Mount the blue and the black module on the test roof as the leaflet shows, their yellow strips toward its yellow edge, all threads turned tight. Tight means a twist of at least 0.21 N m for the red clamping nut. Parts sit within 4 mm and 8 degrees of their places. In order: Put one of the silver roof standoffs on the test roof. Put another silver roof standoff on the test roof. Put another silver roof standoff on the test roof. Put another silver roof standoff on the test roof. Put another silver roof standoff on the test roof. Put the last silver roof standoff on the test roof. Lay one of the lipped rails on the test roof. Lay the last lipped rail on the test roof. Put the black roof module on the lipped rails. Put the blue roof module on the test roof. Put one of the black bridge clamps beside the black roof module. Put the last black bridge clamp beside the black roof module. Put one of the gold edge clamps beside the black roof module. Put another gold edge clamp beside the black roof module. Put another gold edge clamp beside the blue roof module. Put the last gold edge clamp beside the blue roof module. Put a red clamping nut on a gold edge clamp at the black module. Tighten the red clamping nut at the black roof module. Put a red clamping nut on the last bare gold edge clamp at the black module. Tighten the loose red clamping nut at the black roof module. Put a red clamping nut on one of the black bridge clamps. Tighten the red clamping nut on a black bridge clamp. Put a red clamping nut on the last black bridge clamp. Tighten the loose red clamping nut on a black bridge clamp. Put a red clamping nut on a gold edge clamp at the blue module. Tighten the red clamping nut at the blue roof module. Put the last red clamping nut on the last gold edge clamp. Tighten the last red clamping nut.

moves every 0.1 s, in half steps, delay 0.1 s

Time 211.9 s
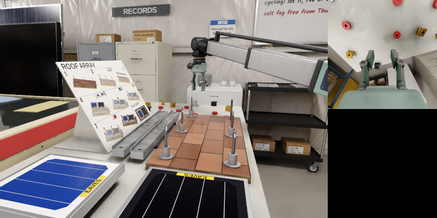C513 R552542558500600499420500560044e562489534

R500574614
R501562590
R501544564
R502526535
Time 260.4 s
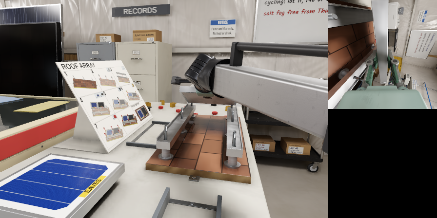C513 R541530447528535590511406533021e533513372

R501516498
R501516498501500498515
R501518498
R500524500
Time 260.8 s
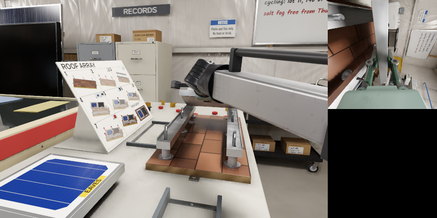C513 R541533447528535590511406533021e533515372

R500538500
R500550500500500500500
R500556500
R500556500500500500507
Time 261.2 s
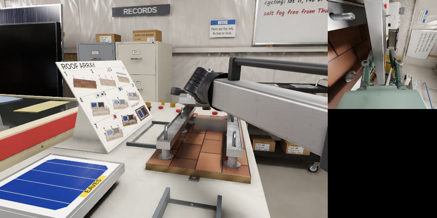C513 R541539447528534590510406533037e533521372

R500550500
R500540500
R499528497
R499522497
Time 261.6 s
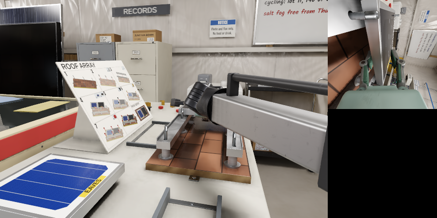C513 R541547447528534590510406532044e533528372

R499514497
hold
hold
hold
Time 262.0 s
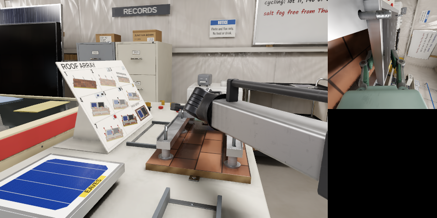C513 R541550447528534590510406532044e532531372

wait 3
R501502503
hold
hold
R500500500
hold
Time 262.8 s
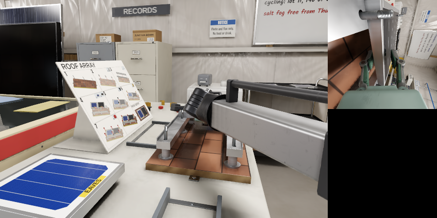C513 R541551447528534590510406533044e533531372

hold
R494500481
R489498461
R482490443
R480476438
R483444446
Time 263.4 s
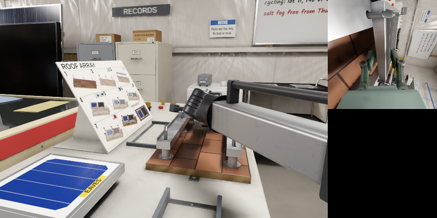C513 R539550442528534590510406533044e531531368

R483414455497498501497
R474400450487486503500
R459406440477470506500
R442438425465454507500
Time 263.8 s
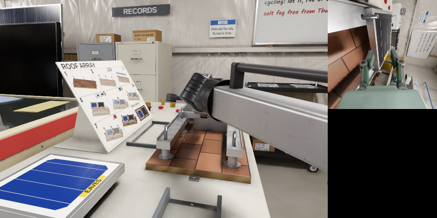C513 R536539434526536590510407535041e530520359

R430470417457444505500
R421494412452436502500
R418502410450432497500
R419504409449430494500
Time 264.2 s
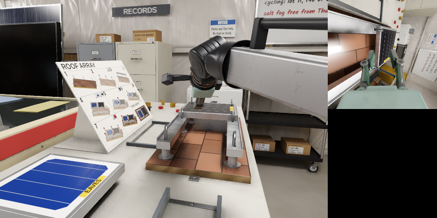C513 R526531421501556583499417556041e534503350

R419506409449430490500
R419506409450432483500
R421506408452432480500
R421508408455432474500
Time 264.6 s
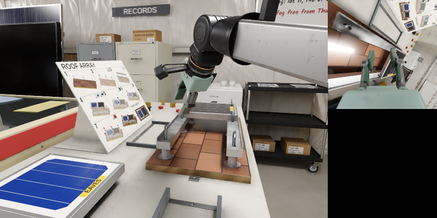C513 R513532406477577559470436571041e534493349

R424506407457432471500
R424506407459432466500
R426506408461432462500
R430506410466432458500
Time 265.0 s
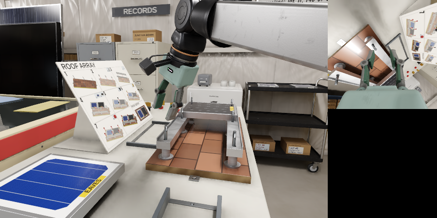C513 R500533390473592529435461565041e524486351

R430506410471434456500
R430504410475434453500
R429504411480434451500
R429502414485434450500
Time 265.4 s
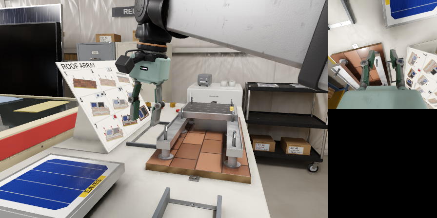C513 R488534375491599505408490539041e504483351

R429502414491434448500
R429502414495434448500
R429502414500434448500
R429502414506434449500
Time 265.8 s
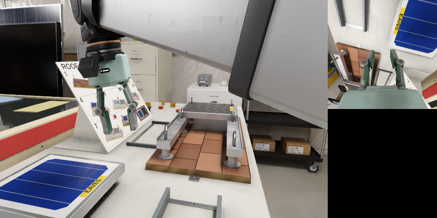C513 R476534361519598501402519502041e479484341

R429502416510434449500
R429500416517434450500
R428500418520434452500
R428498418526434455500
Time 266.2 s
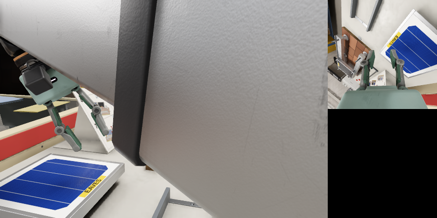C513 R465534347544588518418547468041e457489319

R426500417529434457500
R425500419534434461500
R425500419536434465500
R424506420541434469500
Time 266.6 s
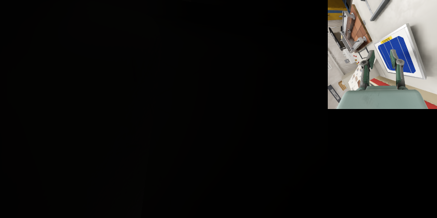C513 R452534333551571549448571452041e443498291

R426518426541436472500
R435548442541442478500
R449584463535450484500
R471610492523466490500
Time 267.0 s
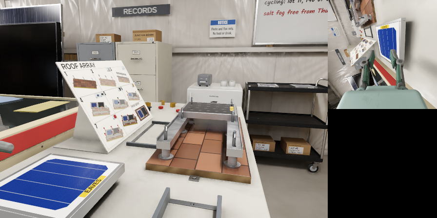C513 R440537321538548579479588457041e440512264

R489618512
R501598521505492498500
R504572518
R503540511
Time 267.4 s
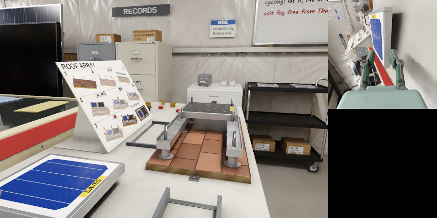C513 R437555321528537589489593464041e443533259

R502522505
hold
R502504501
hold
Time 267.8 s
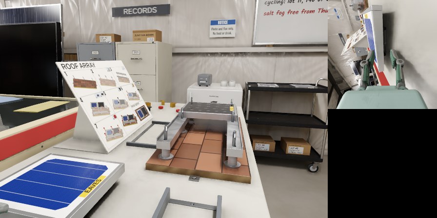C513 R437560323527537589489593465041e444538260

hold
hold
R503500513
R506500523
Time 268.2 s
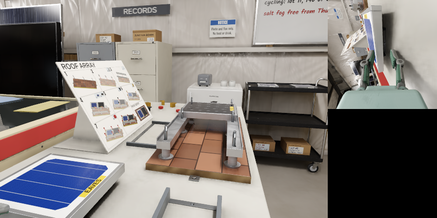C513 R437561323527537589489593464041e444538260

R511500539
R514500548
R515500546
R510500537
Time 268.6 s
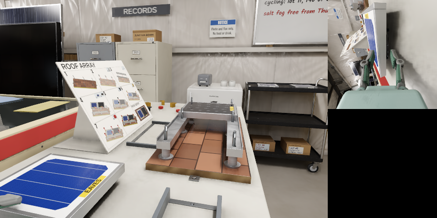C513 R439561329527537589489593464041e445538265

R507500522
R503500511
hold
R500500500500500500475
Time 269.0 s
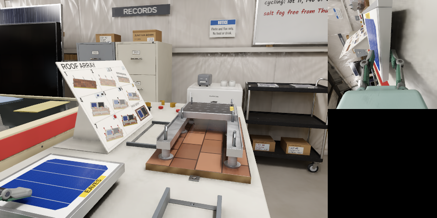C513 R440561333527537589489593464041e446538269

R500500500
hold
hold
hold
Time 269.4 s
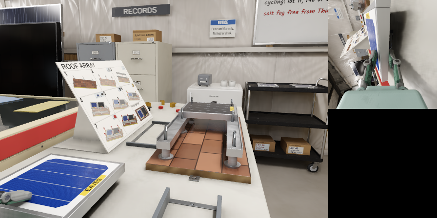C513 R440560333527537589489593465029e446538269

hold
R498496499503500499500
R499488497508500497500
R498482495516500495500
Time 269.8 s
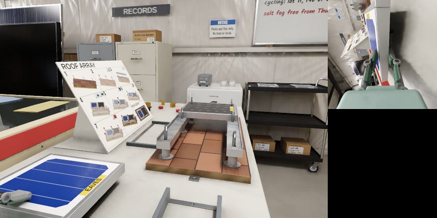C513 R440560333527535590490594467028e446539269

R498474495522500493490
R499452493527500491490
R500426496530500491490
R510400503534500491490
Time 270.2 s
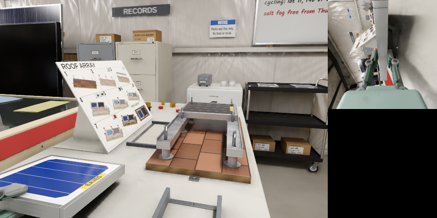C513 R440555332528521594494598480022e445541266

R524386515535500489500
R556406536530500491500
R583436556522500493500
R606468573
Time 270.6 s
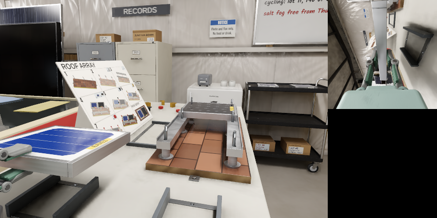C513 R445539335529504596499600496022e448536267

R616486580
R620496582
R620498582
R619498584
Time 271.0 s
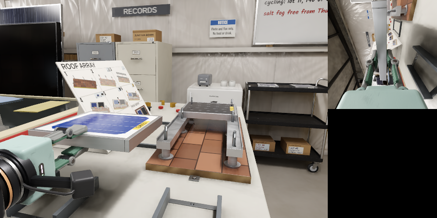C513 R464536349529501596500600499022e465535277

R619498584
R621498585503502499500
R622500583
R622498583
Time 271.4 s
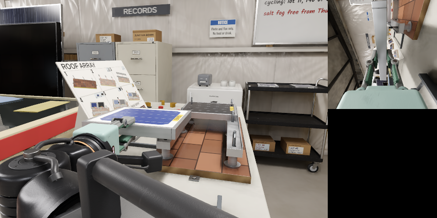C513 R484536363529501596500600499022e483535289

R620498582
R619498584
R619498584
R618498581
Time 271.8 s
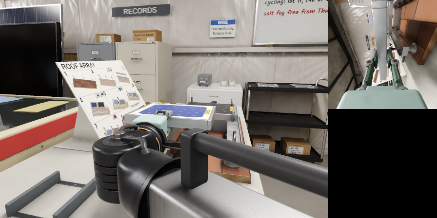C513 R504536377529501596500600499022e500535301

R610500575
R587514558
R559530539
R532542521
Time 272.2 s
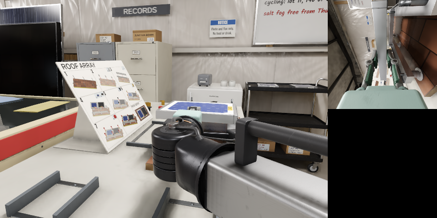C513 R521538389529501596500600499022e516536312

R513540509
R504530502
R500518500
hold
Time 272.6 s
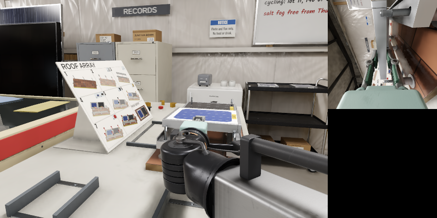C513 R524544391529501596500600499022e519541314

hold
hold
R500498500505500498500
hold
hold
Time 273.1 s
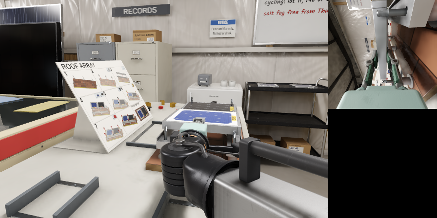C513 R524545391529501596500600499022e519542314

hold
hold
R500504496
R499512493
R498518495
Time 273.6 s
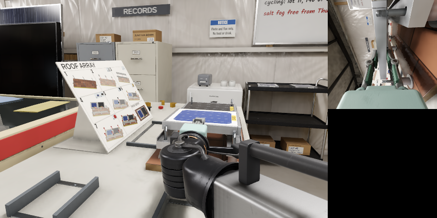C513 R524545390529500596500600500022e519543314

R497522496
R499522497
R501520498500500500514
hold
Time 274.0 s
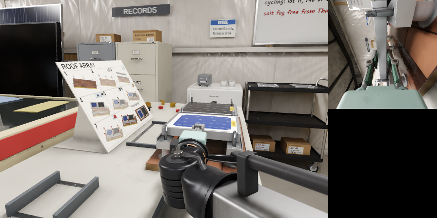C513 R523549390529500596500600500022e519546314

R500506500
hold
hold
hold
R494500481
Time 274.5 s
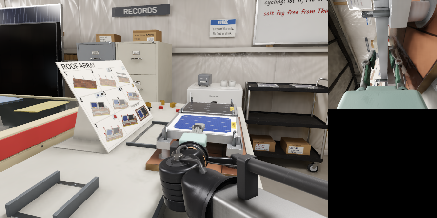C513 R523550390529500596500600500036e519548314

R488500462
R482490443
R482474439
R485440450
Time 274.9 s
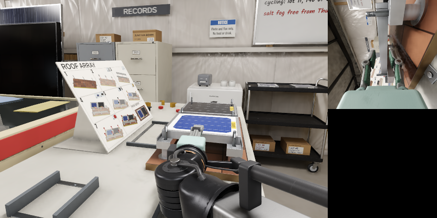C513 R521550384529500596500600500036e518547309

R490408463
R490382475
R494376481
R497394485
